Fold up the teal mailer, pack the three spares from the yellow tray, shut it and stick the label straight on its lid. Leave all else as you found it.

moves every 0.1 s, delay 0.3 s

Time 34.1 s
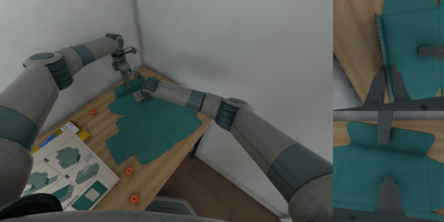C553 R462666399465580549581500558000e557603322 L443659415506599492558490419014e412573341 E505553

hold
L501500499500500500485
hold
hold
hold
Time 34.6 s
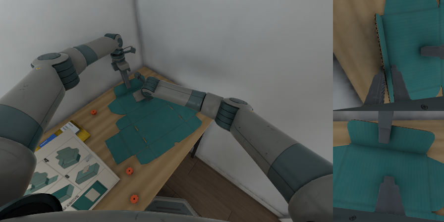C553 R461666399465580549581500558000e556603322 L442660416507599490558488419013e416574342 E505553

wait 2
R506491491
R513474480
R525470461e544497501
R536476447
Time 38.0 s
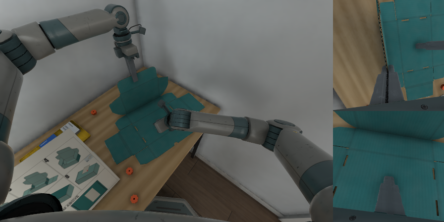C553 R489666357465580548581500559000e596614307 L463622387510599486558483420002e394555338 E505553

L501558498
L501561499e505531499
L501546499
L501524499500500499484
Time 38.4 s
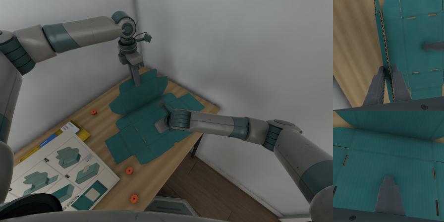C553 R489666357465580548581500559000e595614307 L464630385501600499559499419016e394559338 E505553

hold
hold
hold
L500500499500500500500
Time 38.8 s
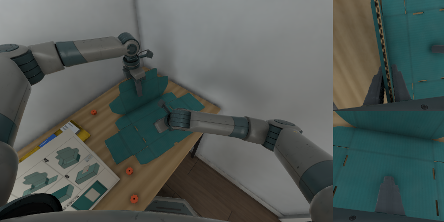C553 R489666357465580548581500559000e596614307 L464644385501600498559498419012e395564337 E505553

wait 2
L500494499
L501488498
L502480497499500499500
L504474494
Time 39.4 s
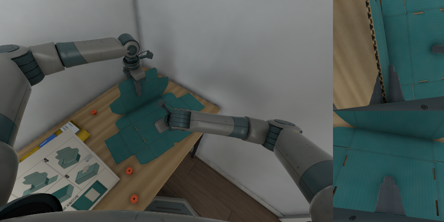C553 R489666357465580548581500559000e596614307 L464644385501600499559498419002e395564337 E505553

L507470490498500498500
L510468486497500498500
L513470482496500497500
L515474479495500496500
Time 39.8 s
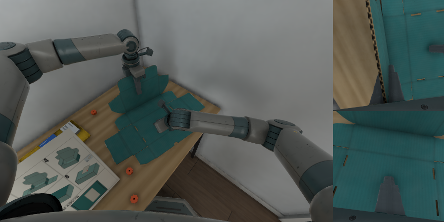C553 R489666356465580548581500559000e596614307 L465639384501600498559498419002e395562337 E505553

L517479476495500496500e501493501
L519485473e503494502
L521491471498500498500
L523496469500500500500
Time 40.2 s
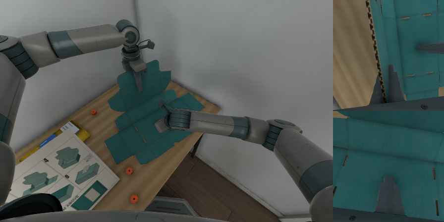C553 R489666356465580548581500559000e596614307 L468630379503600496559495419002e394558337 E505553

L524502468503500502500
L524506467505500504500
L523510468507500505500
L522514470508501506500
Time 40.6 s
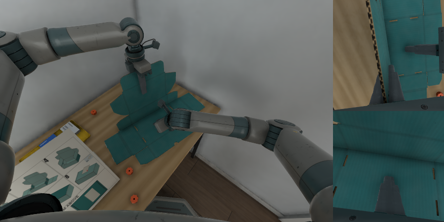C553 R489666356465580548581500559000e596614307 L474626371503600496559495419002e395556338 E505553

L520516472509501506500
L518516475509501506500
L512513483505500504500
L505506493
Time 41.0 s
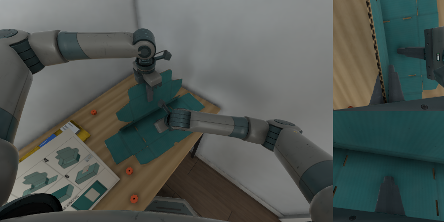C553 R489666357465580548581500559000e595614307 L482629361496600506559507419002e401556341 E505553

L492494511492500495500
L479484527485500490500
L469480541482500487500
L464485547482500487500
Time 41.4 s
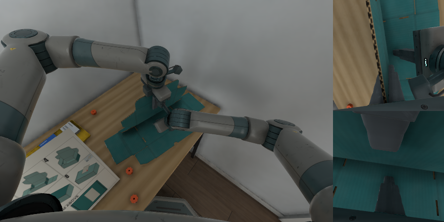C553 R489666357465580548581500559000e595614307 L486632355489598516558520421002e409557343 E505553

L463494550482499487500
L463500550482499486500e490509495
L468494544484499488500
L473480536488499491537
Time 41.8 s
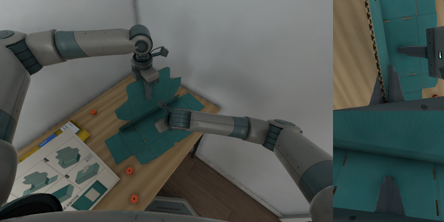C553 R489666357465580548581500559000e596614307 L477626368504600495558494419002e395557338 E505553

L480458528494499495500
L484443521498499498540
L490440514501500501530
Re498502500 L493440510503500503526e506465503
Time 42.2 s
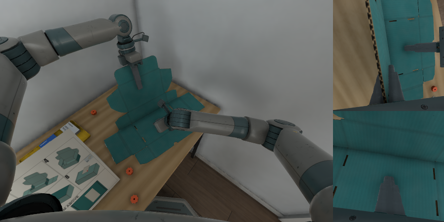C553 R489666356465580548581500559000e596614306 L466624382517595476556470422029e395557337 E505553

L496440506505500504500e505464502
L497444501506500504468e501465499
L501462488510500505500
L504483474516499505500
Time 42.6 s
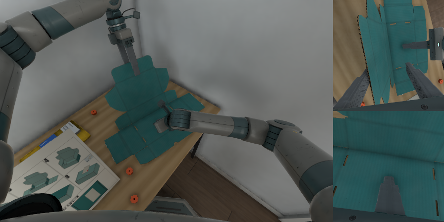C553 R489666357465580549581500559000e596614306 L463606387518595476556470422079e396550338 E505553

L507499463519499505493
L512508452519497505500
L518516441516496505500
L525523433512494505500e493500496
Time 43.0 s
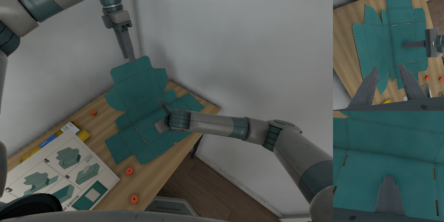C553 R489667357465580549581500559000e595614306 L463593383511599491558486420040e389540334 E505553

L528526431508493504500e507503504
L522520448504494502500e511502506
L513512470
L505504489500499500500
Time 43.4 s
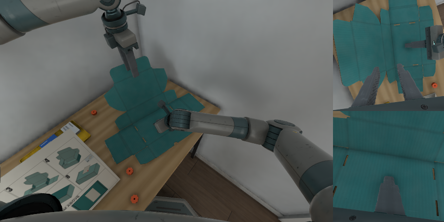C553 R489667357465580549581500559000e596614307 L468597367506599509561503421040e385540332 E505553

hold
hold
L500500499
R500508499
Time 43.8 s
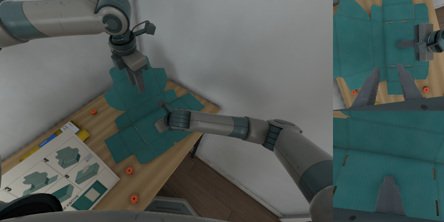C553 R489666357465580549581500559000e595614307 L473601354503599514565508425040e387540333 E505553

R498507501
R495505505
R490505511
R485505518
R483505521
R482505522
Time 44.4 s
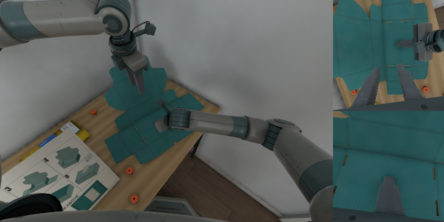C553 R489666357465581548581500559000e595613308 L473601353503599514565508425040e387540334 E505553

R483505521
R484505519
R489505513
R497498507500498499500
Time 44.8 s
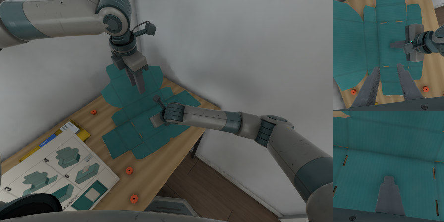C553 R483666364466581547581500559000e588612311 L473601353503599514565508425040e387540333 E505553

R507478502500494498500
R516463502500486495500e521462518
R526458503500473490500
R534467504499462486500 L507505493500500501515
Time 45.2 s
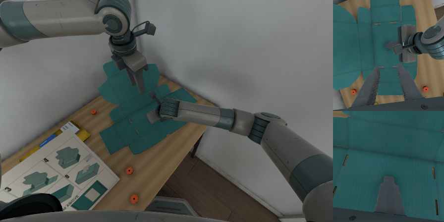C553 R480666368466581547580500560000e586610313 L473601353504599514565508425040e387540333 E505553

R540475506499455483500 L520522483500501502500
R543478508498452483500 L533539473501502503516
R545478509498452482500 L542550466501503503500
R545478509498452482500 L544553463501503504515
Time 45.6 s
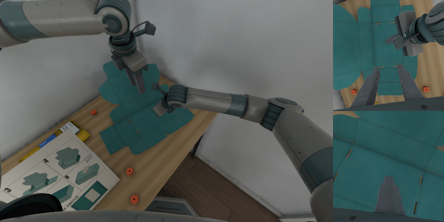C553 R489654369463586535557491582000e596591320 L474602352503599513565508425055e389540334 E505553

R546478509499452482500 L544553462501503504500
R540481507499457485500 L538546466501503503500
R526486504499472490500 L525529477
R512493501499486495500 L512513488
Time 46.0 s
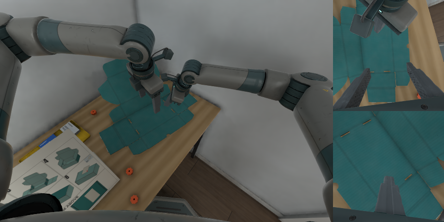C553 R502648372467593516510486599000e600576323 L485617343500599514563511423085e401547340 E505553

hold
hold
hold
hold
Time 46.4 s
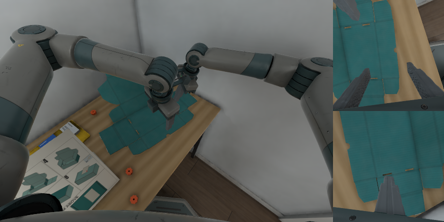C553 R512643374475597504470489595000e599568326 L495629334497599515560514422085e415556344 E505553

hold
Le501494500
Le502481501
Re498500501 Le504468502
Le507462501
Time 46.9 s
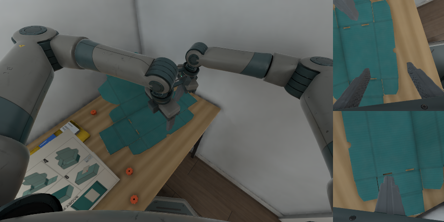C553 R512643374476597504470489595000e599568326 L495629334498599515560513421085e415555344 E505553

Le508460500
Le509459499
Le510461498
hold
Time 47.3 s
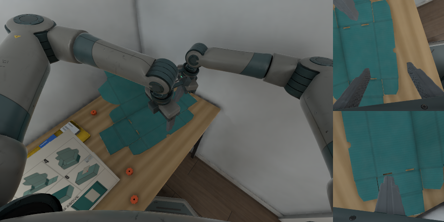C553 R512644374476597504470489595000e599568326 L495629334497599515560514421085e417547345 E505553

hold
hold
hold
hold
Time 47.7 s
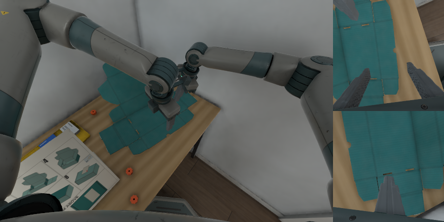C553 R512643374476597504470489595000e599567326 L495628334497599515560514422085e420533344 E505553

B498501508
B495504524
B492506541
L496499498 B489508555
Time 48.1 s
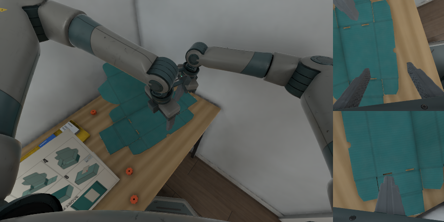C553 R512643374476597504470489595000e600567326 L495628334498599515560513421085e420533344 E505553

B487509564
B487509566
B488508562
B490507553
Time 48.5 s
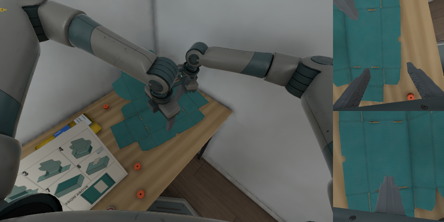C553 R512643374476597504470489595000e596567327 L495628334497599515560514422085e415533341 E505553

B492506539
B496503522
hold
hold
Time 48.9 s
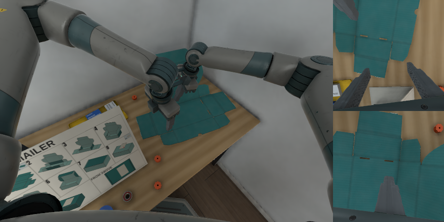C553 R512643374476597504470489595000e600567326 L495629334498599515560513421085e420533344 E505553

hold
hold
hold
hold
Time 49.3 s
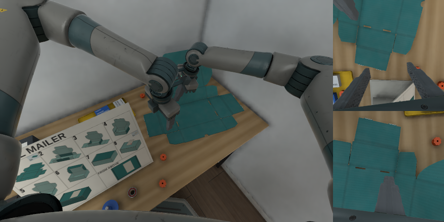C553 R512643374476597504470489595000e599567326 L495629334498599515560513421085e420534344 E505553

hold
hold
R524505501497500503500 L524513503498506500500
R547511503493500507500 L547527507496511501500
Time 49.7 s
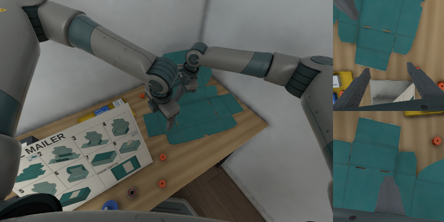C553 R512643374476597504470489595000e600567326 L495629334498599515560513421085e420533344 E505553

R567516505491500509500 L566539510495515501500
R572518506490500511500 L573542512495516501500e567535507
R569521505491500510500 L573542512495517501500
R560525504491500509500 L570543511496517500500
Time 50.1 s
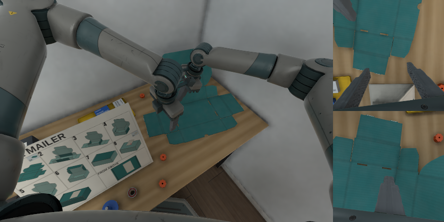C553 R519645375474596501470491595000e605569324 L502632335498599513556512418085e427537346 E505553

R541536501494500506500e507522489 L560550509496515500500
R521543501 L547554507497512499500
R506540500 L528542504
R499531499 L513523502
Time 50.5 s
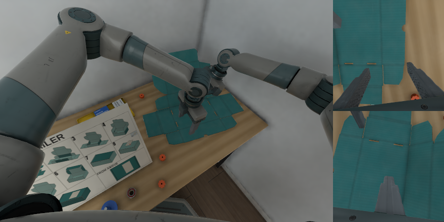C553 R541652376462592490471498596000e616576315 L525647339498600507539507408085e448549347 E505553

R497521498 L503506501501501499500
R497514498 L500500499
R498512498
hold
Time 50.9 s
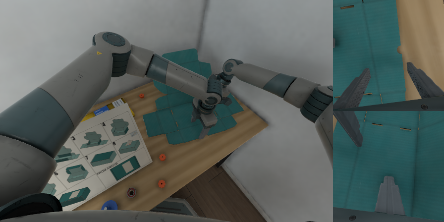C553 R546666377459590487471500596000e614583313 L538662341498600503529504404085e461561344 E505553

hold
hold
hold
hold
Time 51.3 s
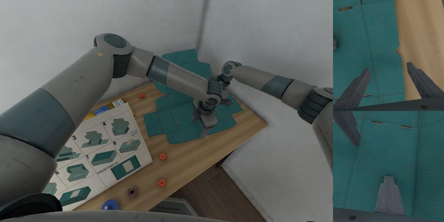C553 R547667378459590488471499596000e614584314 L538662342499600504529504404085e461562345 E505553

hold
L499499501
L498499502
L497499502
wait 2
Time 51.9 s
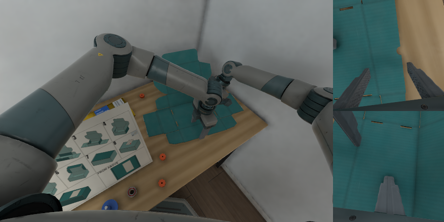C553 R547667378459590488471500596000e614584315 L538662342499600504529504404085e461562345 E505553

hold
L500506500
L501513500
L501519500
L501519500e507512497
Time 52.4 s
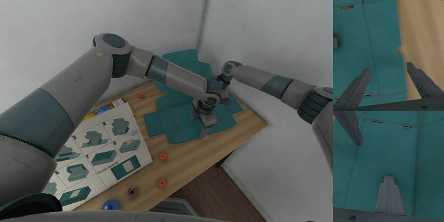C553 R547667378459590488471500596000e614584315 L538662342499600504529504404085e460562346 E505553

L501513501
L500507501
L498502505
L496502509
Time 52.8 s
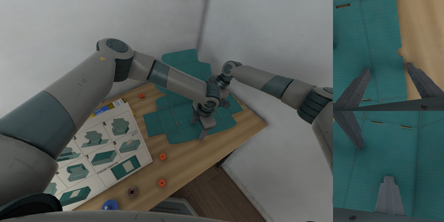C553 R547667378459590488471500596000e614584314 L538668342498600504529504404085e462566345 E505553

L496501510
hold
L497499505
L497497505
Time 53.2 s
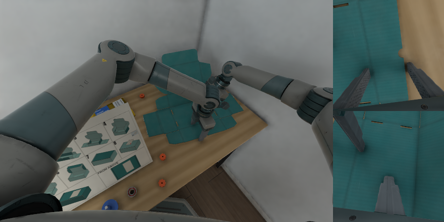C553 R547667378459590488471499596000e614584315 L538668343499600503529503404085e462566345 E505553

L497494505
L498491505
L498487506
L497484508
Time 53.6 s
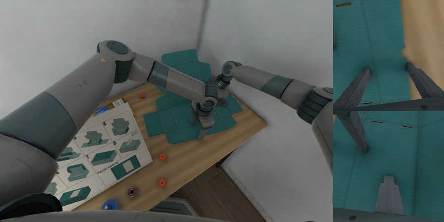C553 R547667378459590488471499596000e614584315 L538668344499600503529503404086e461566345 E505553

L496481510
L496479512
L496478515
L496481512
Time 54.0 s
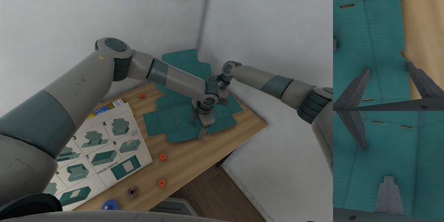C553 R547667379459590488471499596000e614584315 L537665345498600503529503404086e460563345 E505553

L496485510
Le499492501
L501504493
L505517482
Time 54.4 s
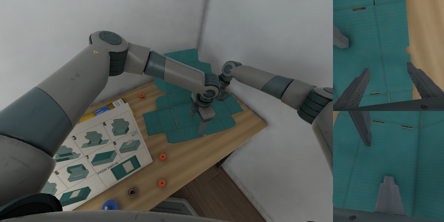C553 R547667378459590488471499596000e614584314 L536658349499600504529504404085e458559346 E505553

L506528477
L505532482
L502518492
L499500501
